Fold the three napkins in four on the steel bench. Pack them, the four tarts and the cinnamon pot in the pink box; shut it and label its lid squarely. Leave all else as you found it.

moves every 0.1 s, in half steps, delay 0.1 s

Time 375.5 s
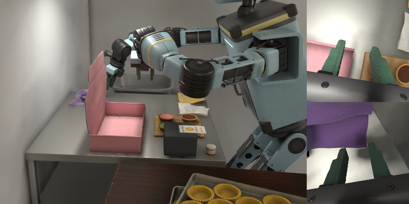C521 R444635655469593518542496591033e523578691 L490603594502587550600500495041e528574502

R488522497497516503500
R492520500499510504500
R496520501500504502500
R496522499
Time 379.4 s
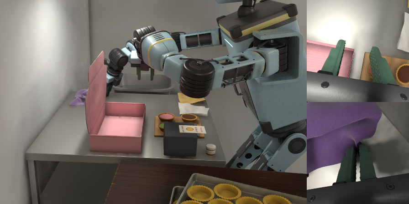C521 R441644655468593520554500584006e522582685 L490603594502587550600500495041e528574502

R502508502500500498505
hold
R500508500500502498495
hold
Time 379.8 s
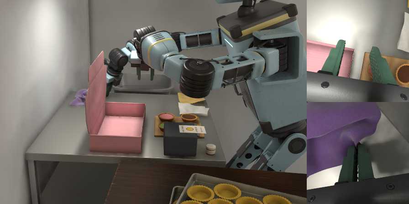C521 R441644655468593520554500584004e522582685 L490603594502587550600500495041e528574502

R502508500500500500500
hold
R502504500
R504496501
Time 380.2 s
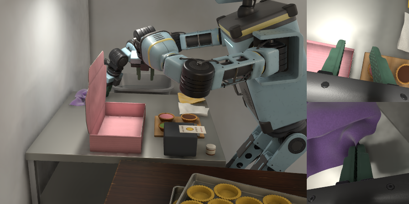C521 R441644655468593520554500584002e522582685 L490603594502587550600500495041e528574502

R506488501
R508482502
R506484499
hold
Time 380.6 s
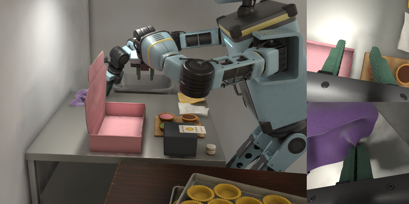C521 R442641655468593520554500584002e522581688 L490602594502587550600500495041e528574502

hold
hold
hold
R504492501502494500500
R508484502502486500500
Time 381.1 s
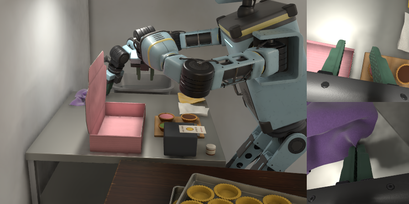C521 R442641655469593520554500584002e522581687 L490603594502587550600500495041e528574502

R510474502502482498500
R510470502500478498500
R512464503502474498500
R514462503502472498500e508474537
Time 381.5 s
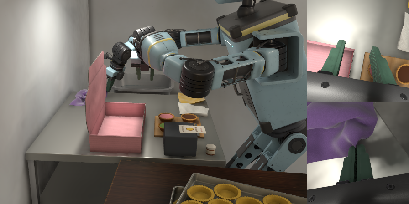C521 R444636655467593517543499590002e523579693 L490603594502587550600500495041e528574502

R516458503502468498500
R518454504502466498500
R520452502502466498500
R522450503502466498500
